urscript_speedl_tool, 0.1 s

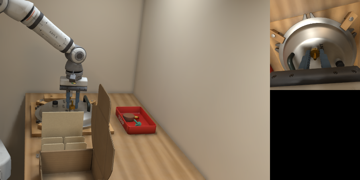R -209 525 1286, 0 100 -1, -98 -1 -19, 25. Camera 615, 4 31 95, 99 -11 0

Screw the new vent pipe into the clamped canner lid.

speedl(in_tool([-0.002, -0.003, 0.001, 0.00, -0.02, 1.97]), a=5)
rq_move(254)
